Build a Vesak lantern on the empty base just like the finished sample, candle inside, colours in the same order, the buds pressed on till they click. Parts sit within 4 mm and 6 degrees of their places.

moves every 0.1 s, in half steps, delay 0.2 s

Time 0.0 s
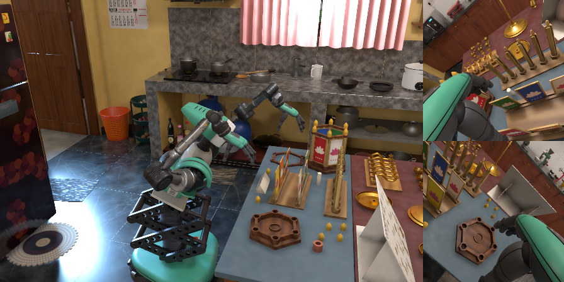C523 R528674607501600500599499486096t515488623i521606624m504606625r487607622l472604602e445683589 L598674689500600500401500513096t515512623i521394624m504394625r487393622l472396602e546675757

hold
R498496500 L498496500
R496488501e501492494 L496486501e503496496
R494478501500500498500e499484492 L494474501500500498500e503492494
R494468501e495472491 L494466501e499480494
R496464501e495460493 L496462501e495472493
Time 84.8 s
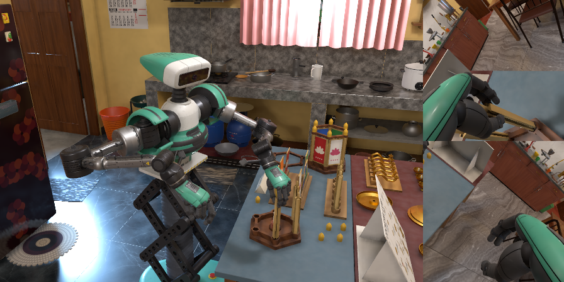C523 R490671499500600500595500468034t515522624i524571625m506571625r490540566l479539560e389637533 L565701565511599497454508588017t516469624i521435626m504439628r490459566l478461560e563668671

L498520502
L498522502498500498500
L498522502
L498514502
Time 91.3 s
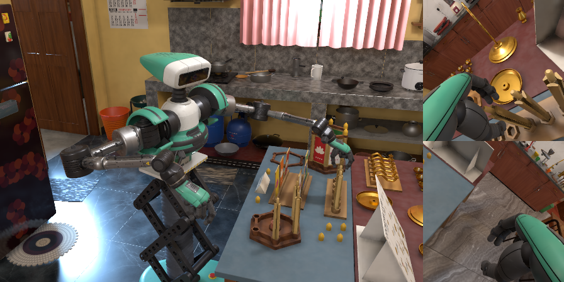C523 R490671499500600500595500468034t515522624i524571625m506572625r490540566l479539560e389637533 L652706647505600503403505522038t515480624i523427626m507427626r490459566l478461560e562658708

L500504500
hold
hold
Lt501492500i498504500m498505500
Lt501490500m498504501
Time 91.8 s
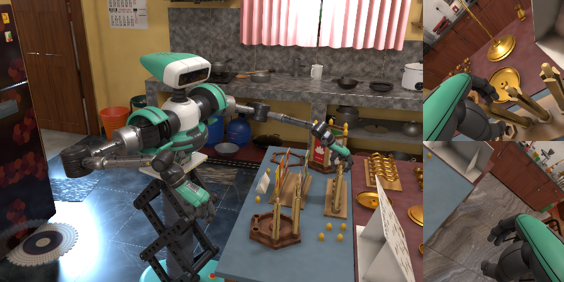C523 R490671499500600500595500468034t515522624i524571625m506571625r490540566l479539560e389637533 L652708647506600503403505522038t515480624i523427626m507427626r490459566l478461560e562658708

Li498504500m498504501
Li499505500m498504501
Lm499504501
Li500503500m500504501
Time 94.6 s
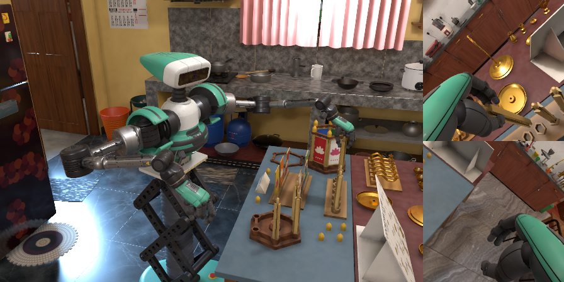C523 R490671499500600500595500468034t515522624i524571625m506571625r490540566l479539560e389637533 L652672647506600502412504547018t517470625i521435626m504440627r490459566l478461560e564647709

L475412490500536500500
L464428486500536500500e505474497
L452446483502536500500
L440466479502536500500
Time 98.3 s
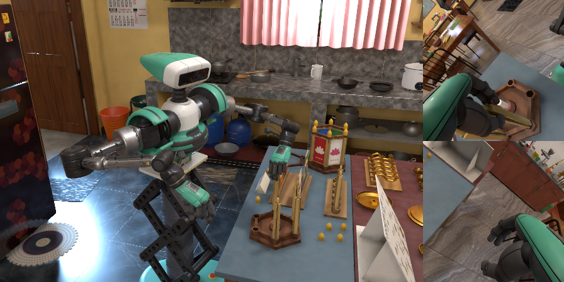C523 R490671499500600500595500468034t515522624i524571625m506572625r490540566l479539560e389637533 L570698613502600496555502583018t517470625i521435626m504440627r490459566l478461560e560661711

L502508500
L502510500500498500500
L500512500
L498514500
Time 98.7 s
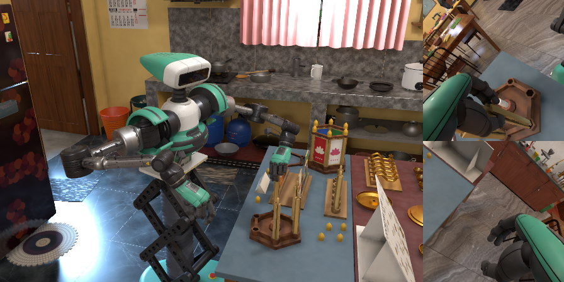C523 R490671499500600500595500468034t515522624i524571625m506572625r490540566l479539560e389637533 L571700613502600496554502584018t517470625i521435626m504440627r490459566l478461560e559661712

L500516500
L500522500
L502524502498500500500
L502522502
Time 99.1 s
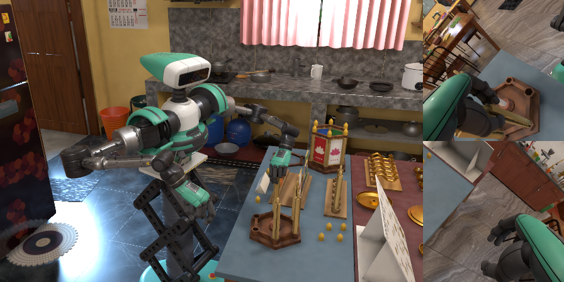C523 R490671499500600500595500468034t515522624i524571625m506571625r490540566l479539560e389637533 L571704613502600496554502584018t517470625i521435626m504440627r490459566l478461560e559662712

L500514502
hold
hold
hold
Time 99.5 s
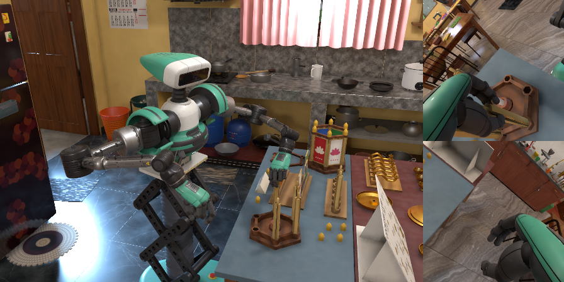C523 R490671499500600500595500468034t515522624i524571625m506572625r490540566l479539560e389637533 L571707613502600496554503584018t517470625i521435626m504440627r490459566l478461560e558663712

Lt499500500m500503499
L502502500t501500500m500501500
Lt500501500i500499500m500499500
Lt500501500i500498500m500498500
Lt499502500i500497500m500497500
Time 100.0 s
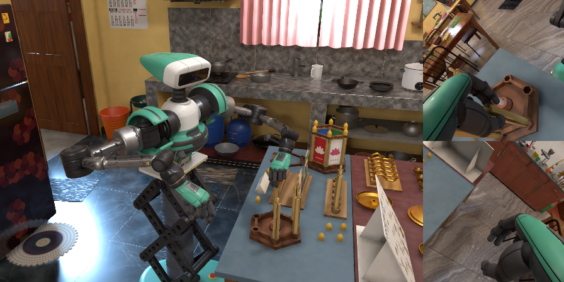C523 R490671499500600500595500468034t515522624i524571625m506571625r490540566l479539560e389637533 L571707613502600496554502584019t517471625i521435626m504439628r490459566l478461560e558663712

Lt500503500i500496500m500497500
Lt499507499i501492500m500489499
Li502493500m501490498
Lt499504499i502496500m502493498
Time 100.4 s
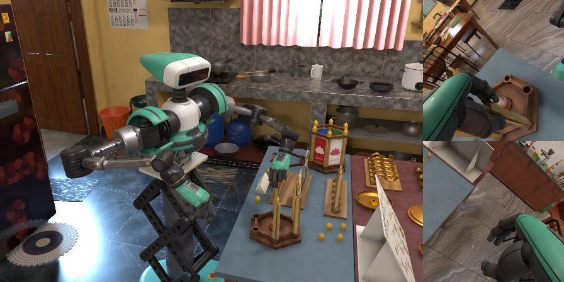C523 R490671499500600500595500468034t515522624i524571625m506571625r490540566l479539560e389637533 L571707613502600496554502584028t517475625i521430626m504434627r490459566l478461560e558663712

Lt499502500i502501500m502498499
hold
Lt499500500
hold
hold
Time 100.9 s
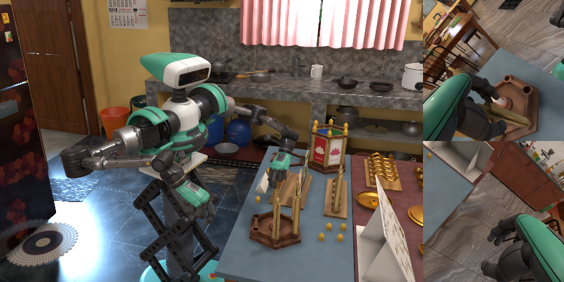C523 R490671499500600500595500468034t515522624i524571625m506571625r490540566l479539560e389637533 L571707613502600496554502584037t515479625i524427626m506427625r490459566l478461560e558663712

L500480500t500501500i500499500
L500460500
L500444500
L500436500500498500500
L500426500500494500500
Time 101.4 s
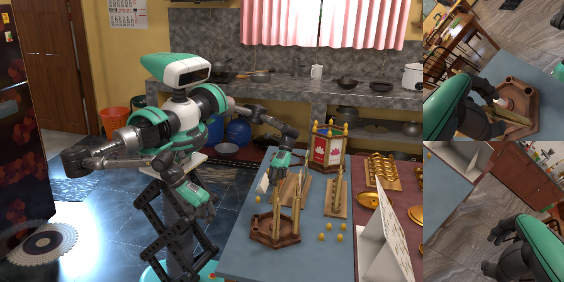C523 R490671499500600500595500468034t515522624i524571625m506571625r490540566l479539560e389637533 L571702613502600496554503584038t515480624i524427626m506427625r490459566l478461560e559661712

L500422502500488500500
L502410500500480500500
L504404501500472500500e510462501
L516414502500468500500
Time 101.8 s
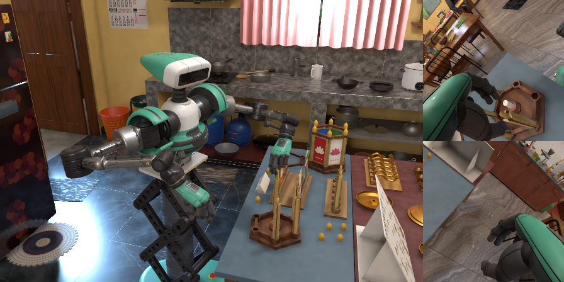C523 R490671499500600500595500468034t515522624i524571625m506571625r490540566l479539560e389637533 L571686614503600496549503587038t515480624i524427626m506427625r490459566l478461560e561657712

L532432503500464502500
L546454503500464502500
L554468504500464500500
L558478505500462500500
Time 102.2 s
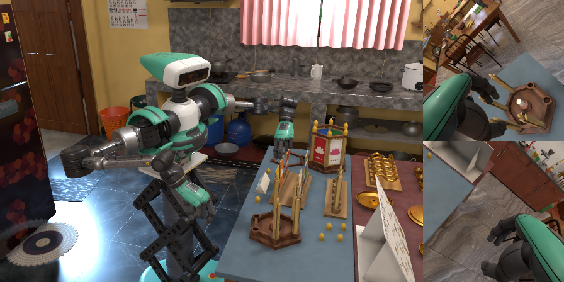C523 R490671499500600500595500468034t515522624i524571625m506571625r490540566l479539560e389637533 L575669614503600496526503597038t515480624i524427626m506427625r490459566l478461560e562651713

L560484505500462500500
L562490503500464498500
L564494503500464498500
L564498503500462498500
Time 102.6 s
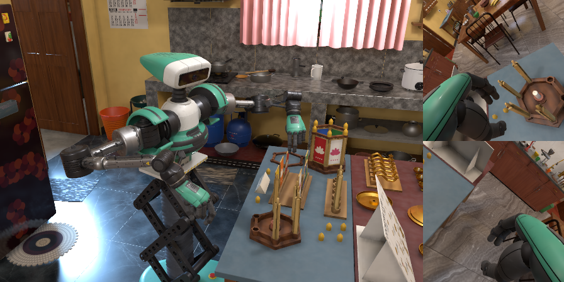C523 R490671499500600500595500468034t515522624i524571625m506571625r490540566l479539560e389637533 L588665615504600497499503600038t515480624i524427626m506427625r490459566l478461560e562649713

L566498506500462500500
L566498506498464500500
L566498504498464498500
L564498503500462498500
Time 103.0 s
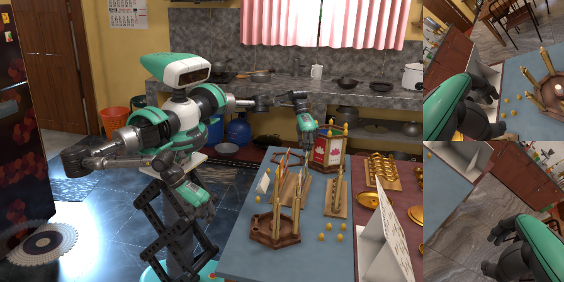C523 R490671499500600500595500468034t515522624i524571625m506571625r490540566l479539560e389637533 L602664617504600498472503596038t515480624i524427626m506427625r490459566l478461560e563648711

L564498503500462498500
L566498504500464498500
L566498504500464498500
L564502505500462500500
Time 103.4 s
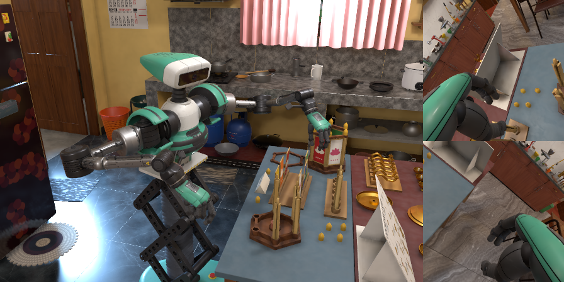C523 R490671499500600500595500468034t515522624i524571625m506571625r490540566l479539560e389637533 L616664618505600499447503584038t515480624i524427626m506427625r490459566l478461560e565648707

L562508505500462500500
L558514503500464498500
L554522502500464498500e505498479
L548534503500462498500
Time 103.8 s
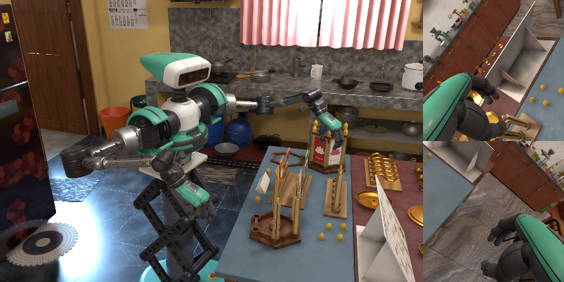C523 R490671499500600500595500468034t515522624i524571625m506571625r490540566l479539560e389637533 L630665619505600501426503567038t515480624i524427626m506427625r490459566l478461560e567648701

L542544502500462498500
L534560503500464498500
L528568500498466498500
L518570501498472500500
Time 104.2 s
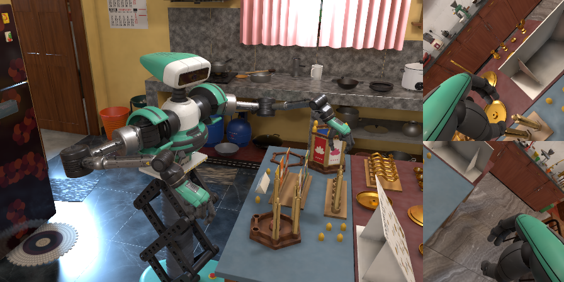C523 R490671499500600500595500468034t515522624i524571625m506571625r490540566l479539560e389637533 L640673620505600502410504544038t515480624i524427626m506427625r490459566l478461560e568650696

L508566499500478500500
L502552500502484500500
L500536500500488498500
L500520500
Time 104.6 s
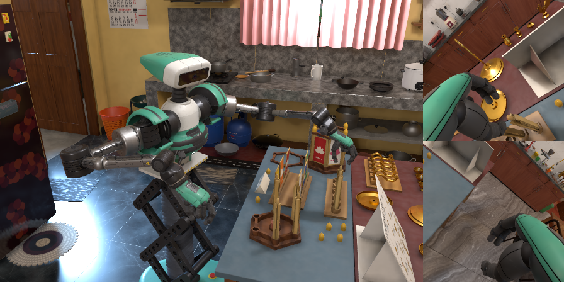C523 R490671499500600500595500468034t515522624i524571625m506571625r490540566l479539560e389637533 L643687620505600503403504526038t515480624i524427626m506427625r490459566l478461560e568654693

hold
hold
hold
L500514502
L500532502500502502500
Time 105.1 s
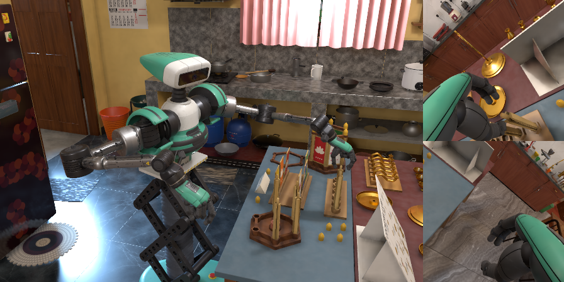C523 R490671499500600500595500468034t515522624i524571625m506571625r490540566l479539560e389637533 L643690620505600503403505522038t515480624i524427626m506427625r490459566l478461560e567656693

L500546502
L500548500
L500550500e498510502
L500546500
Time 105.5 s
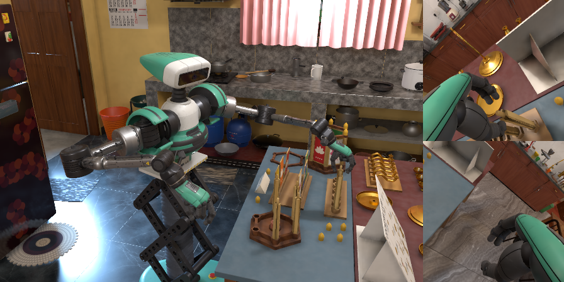C523 R490671499500600500595500468034t515522624i524571625m506571625r490540566l479539560e389637533 L643697621504600503403504523038t515480624i524427626m506427625r490459566l478461560e566658693

L500536502
L500528500
L500516500
hold
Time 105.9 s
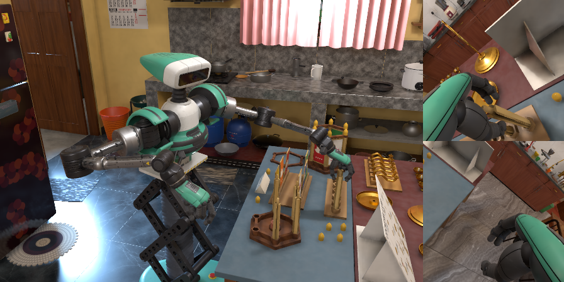C523 R490671499500600500595500468034t515522624i524571625m506571625r490540566l479539560e389637533 L643707621504600503403504523038t515480624i524427626m506427625r490459566l478461560e566660693

hold
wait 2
Lt501490500i497504500m498504501
hold
Lt501492500i498504500m498504501
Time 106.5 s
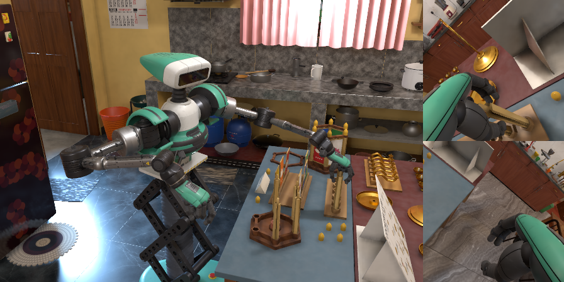C523 R490671499500600500595500468034t515522624i524571625m506572625r490540566l479539560e389637533 L643708621505600503403504523036t515478625i523427626m506428626r490459566l478461560e566661693

Li500505500m499504501
Li500505500m499504501
Lm500504501
Lm500505500
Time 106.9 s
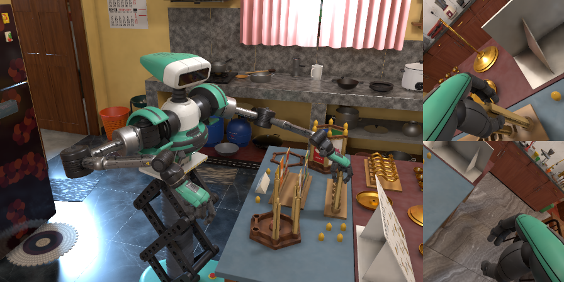C523 R490671499500600500595500468034t515522624i524571625m506571625r490540566l479539560e389637533 L643708621505600503403504523022t516470625i521434626m503433627r490459566l478461560e566661693

Lm500506499
Lm500506499
Lm501506499
Lt500498499m501506498
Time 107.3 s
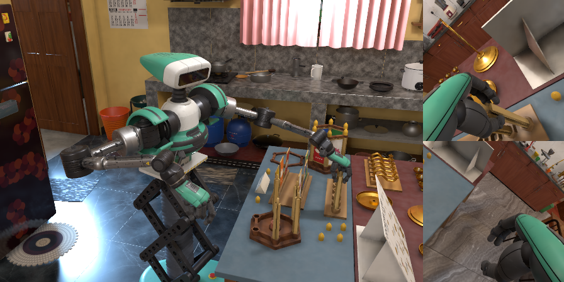C523 R490671499500600500595500468034t515522624i524571625m506571625r490540566l479539560e389637533 L643708621505600503403504523019t516471625i521435626m503439627r490459566l478461560e566661693

Lt499497499
L500496500t499495498
L500482500t499493499
L500464500t499491498
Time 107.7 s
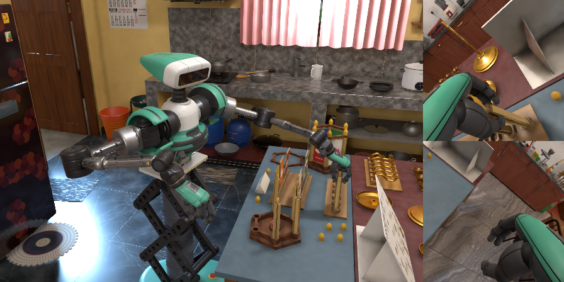C523 R490671499500600500595500468034t515522624i524571625m506571625r490540566l479539560e389637533 L643708621504600503403504523019t516472625i521435626m504441627r490459566l478461560e566661693

L502460500
L502466500502500500500
L500480500
hold
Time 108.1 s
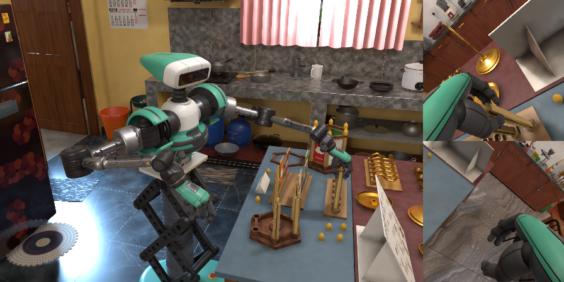C523 R490671499500600500595500468034t515522624i524571625m506571625r490540566l479539560e389637533 L644701621505600503403504523017t516470624i521435626m504439627r490459566l478461560e566659693

hold
hold
hold
L500480502500504500500
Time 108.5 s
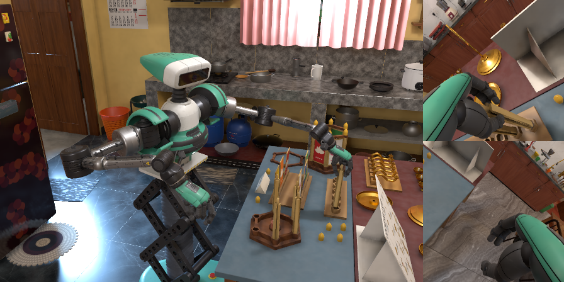C523 R490671499500600500595500468034t515522624i524571625m506572625r490540566l479539560e389637533 L643700621504600503403504523017t516469624i521435626m504439627r490459566l478461560e567658693

L500458500500508500500
L500436500500512500500
L498422500500514500500
L500406500500518500500
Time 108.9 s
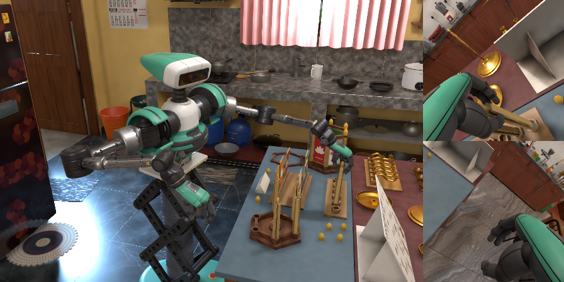C523 R490671499500600500595500468034t515522624i524571625m506571625r490540566l479539560e389637533 L643692621505600503404503528017t516469624i521435626m504439627r490459566l478461560e567656694

L498394500500522500500e508458503
L490390497500524500500
L479392493500528500500
L460402486500532500500
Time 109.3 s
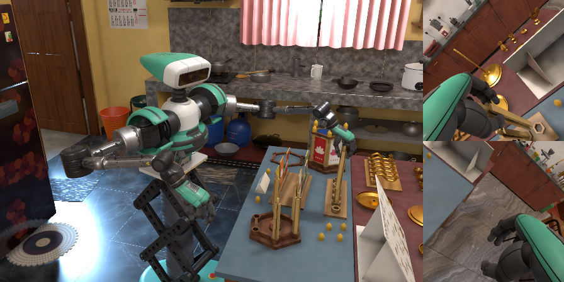C523 R490671499500600500595500468034t515522624i524571625m506571625r490540566l479539560e389637533 L643671620505600502409504542017t516469624i521435626m504439627r490459566l478461560e569648694

L446412480500534500500
L431432476500536500500
L420448470500538502500
L410468468500538502500
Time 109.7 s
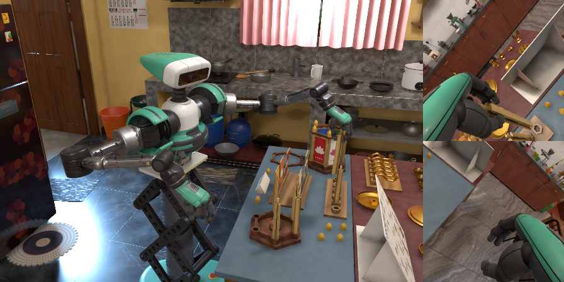C523 R490671499500600500595500468034t515522624i524571625m506571625r490540566l479539560e389637533 L632653616506600501423504563017t516469624i521435626m504439627r490459566l478461560e569643695

L404480464498538502500
L398490463498538502500e499502508
L396492462500538502500
L396494462500536500500
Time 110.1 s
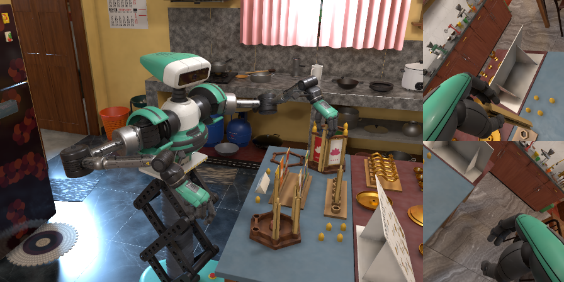C523 R490671499500600500595500468034t515522624i524571625m506572625r490540566l479539560e389637533 L612648608506600499443505582017t516469624i521435626m504439627r490459566l478461560e569643696

L395494460498536500500
L395496460498538502500
L396494462500538502500
L396494462500538502500
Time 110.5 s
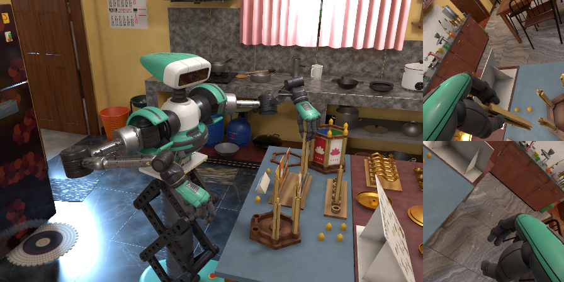C523 R490671499500600500595500468034t515522624i524571625m506572625r490540566l479539560e389637533 L590646599506600496467505594017t516469624i521435626m504439627r490459566l478461560e570645694

L396494462500538500500
L398496463500538500500
L400502463500536500500
L408516466498536502500e499508464
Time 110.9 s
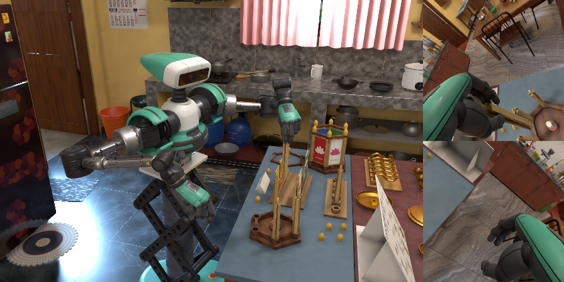C523 R490671499500600500595500468034t515522624i524571625m506571625r490540566l479539560e389637533 L569645591505600495495505600017t516469624i521435626m504439627r490459566l478461560e570646686

L418532470498538502500
L431554474500538500500
L442574479500536500500
L462590486498532502500
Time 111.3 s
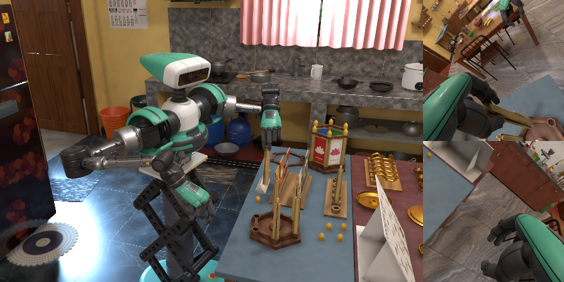C523 R490671499500600500595500468034t515522624i524571625m506572625r490540566l479539560e389637533 L551652583504600494522505597017t516469624i521435626m504439627r490459566l478461560e570649679

L479602493498528502500
L492606497500524500500
L498606500500520500500
L500594500500518500500
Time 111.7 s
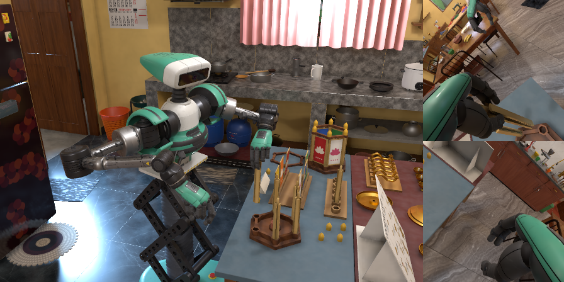C523 R490671499500600500595500468034t515522624i524571625m506571625r490540566l479539560e389637533 L545673581502600493543505590017t516469624i521435626m504439627r490459566l478461560e567660680

L500580500500516500500
L502560500500512500500
L502544500500508500500
L500528500
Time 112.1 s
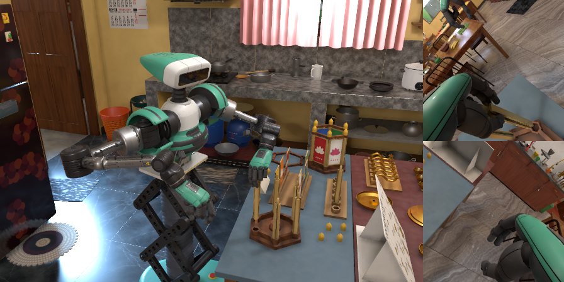C523 R490671499500600500595500468034t515522624i524571625m506571625r490540566l479539560e389637533 L545691581501600493553505585017t516469624i521435626m504439627r490459566l478461560e564668683

L498518500
L500514500
L500514500498500500500
L500514500e499498506
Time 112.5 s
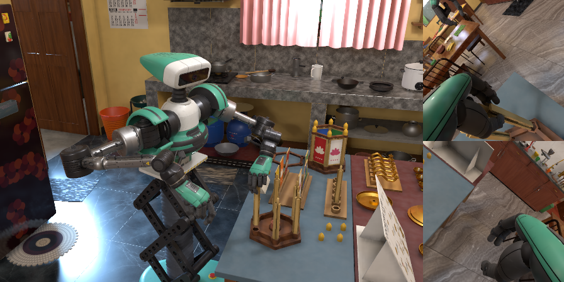C523 R490671499500600500595500468034t515522624i524571625m506571625r490540566l479539560e389637533 L545696581501600493554505584017t516469624i521435626m504439627r490459566l478461560e563669684

L500514502
L502506500500500500500
hold
hold
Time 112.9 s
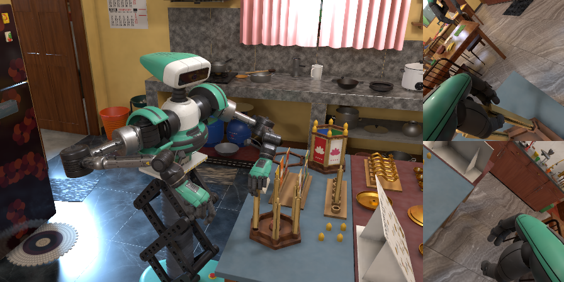C523 R490671499500600500595500468034t515522624i524571625m506571625r490540566l479539560e389637533 L545698581501600492554506584017t516469624i521435626m504439627r490459566l478461560e563670685

hold
L498504502
L496508501
L498510502
